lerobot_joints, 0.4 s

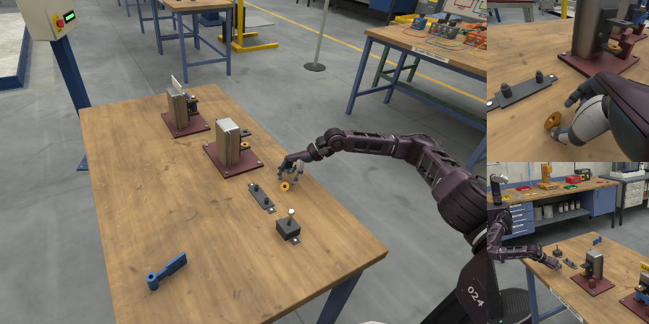R joints 115 124 -112 104 87 -44 35, 327 -527 30, 41 41 -82, 71 -70 0, 21, tips 12 16 105, 12 62 105, 6 37 62, -8 34 55, -18 34 49. Torso joints 588. Base. Camera 637 127 681, -18 -75 -64, -98 21 3
{"j1.pos": 114.8, "j2.pos": 123.7, "j3.pos": -112.3, "j4.pos": 104.4, "j5.pos": 87.3, "j6.pos": -43.6, "j7.pos": 35.1, "grip.pos": 26, "thumb_x.pos": 12.3, "thumb_y.pos": 16.0, "thumb_z.pos": 104.6, "index_x.pos": 12.5, "index_y.pos": 62.3, "index_z.pos": 105.2, "middle_x.pos": 5.7, "middle_y.pos": 36.5, "middle_z.pos": 62.0, "ring_x.pos": -7.9, "ring_y.pos": 33.5, "ring_z.pos": 55.1, "little_x.pos": -18.1, "little_y.pos": 33.6, "little_z.pos": 49.0, "t1.pos": 588.0, "forward.pos": 0.0, "left.pos": 0.0, "turn_left.pos": 0.0}

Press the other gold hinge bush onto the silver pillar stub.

{"j1.pos": 107.2, "j2.pos": 114.8, "j3.pos": -102.6, "j4.pos": 114.6, "j5.pos": 63.8, "j6.pos": -63.1, "j7.pos": 52.3, "grip.pos": 26, "thumb_x.pos": 13.0, "thumb_y.pos": 15.7, "thumb_z.pos": 104.6, "index_x.pos": 12.4, "index_y.pos": 62.3, "index_z.pos": 105.2, "middle_x.pos": 5.7, "middle_y.pos": 37.1, "middle_z.pos": 61.3, "ring_x.pos": -7.9, "ring_y.pos": 33.6, "ring_z.pos": 55.3, "little_x.pos": -18.1, "little_y.pos": 32.6, "little_z.pos": 50.5, "t1.pos": 591.2, "forward.pos": 0.0, "left.pos": -0.1, "turn_left.pos": 0.0}
